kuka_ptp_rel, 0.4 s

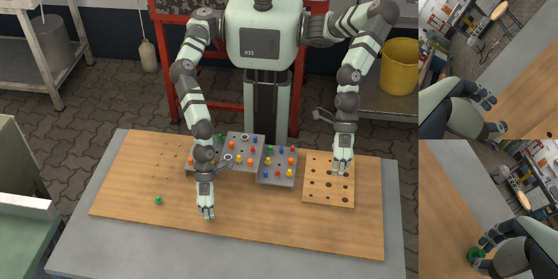R joints 92 6 59 48 38 2 -49, 689 -71 894, 0 -1 -100, 98 18 0, 18, tips 13 24 104, 20 55 105, 6 53 106, -8 34 56. L joints 142 37 23 102 35 -1 -28, 572 302 1053, 0 -1 -100, -100 -9 0, 26, tips 12 -19 104, 20 -58 105, 5 -59 105, -8 -34 55. Torso joints 772. Base. Camera 1514 213 2103, -67 -21 -71, -23 97 -7

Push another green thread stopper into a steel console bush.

R: PTP_REL {A1 -0.70, A2 0.12, A3 -0.17, A4 -0.30, A5 -0.94, A6 0.02, A7 -0.08}
R: GRIP(4.3)
R: SET_thumb({thumb_x 0.2, thumb_y 4.2, thumb_z 0.0})
R: SET_index({index_x 0.0, index_y -5.8, index_z 0.1})
R: SET_middle({middle_x 0.0, middle_y -7.1, middle_z 0.2})
L: GRIP(26.5)
